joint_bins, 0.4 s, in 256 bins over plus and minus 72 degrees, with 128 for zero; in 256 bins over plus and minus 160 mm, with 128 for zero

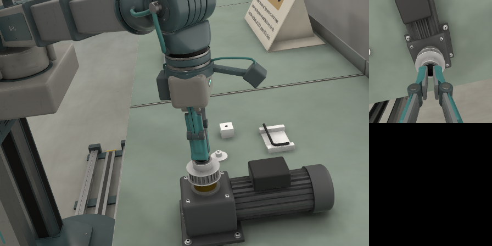R joints 52 100 156 156 0 -100 140, 520 -598 151, 0 0 -100, -21 -98 0, 8. Torso joints 599. Camera 520 -1158 503, -3 88 -48, 99 -4 -13

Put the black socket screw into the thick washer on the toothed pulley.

128 128 128 128 129 128 156 61 128
